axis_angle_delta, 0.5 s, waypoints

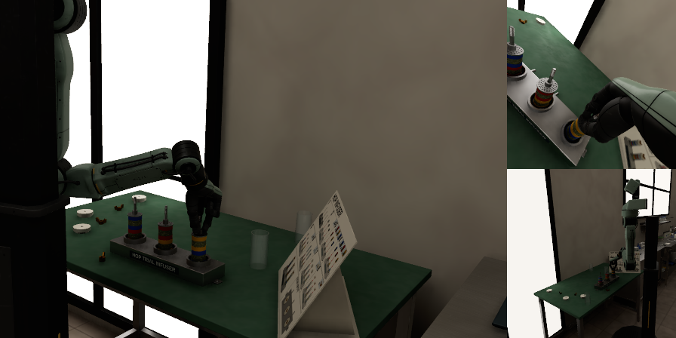R 317 -279 148, 3 1 -100, 100 -9 3, 7, tips 20 39 149, 32 64 150, 8 67 150, -14 52 67. Base. Camera -1039 -815 660, 94 27 -23, 29 -96 5

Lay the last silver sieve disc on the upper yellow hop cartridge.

position: 2.0 -4.1 3.0; rotation: -0.01 0.00 -1.00 8.3; gripper: 3.2; thumb: 0.0 -1.2 0.0; index: -0.1 1.8 0.0; middle: 0.0 1.4 0.0; ring: 0.0 -0.3 0.8
